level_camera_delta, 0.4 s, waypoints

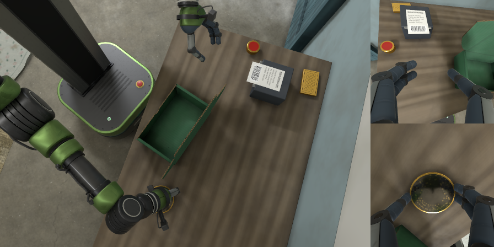R -90 913 -64, 1 100 -5, -90 -1 -43, 82, tips 0 -50 145, 12 49 147, -12 49 147. L 67 780 408, 46 77 -44, -56 -14 -82, 61, tips 0 40 145, 12 -39 147, -12 -38 147. Base. Camera 929, -1 98 21, 100 1 0

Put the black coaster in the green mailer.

R500460500499500500485t500512500i500491500m500489500 L501500499500500500501t500500500i500500500m500500500 B500500500
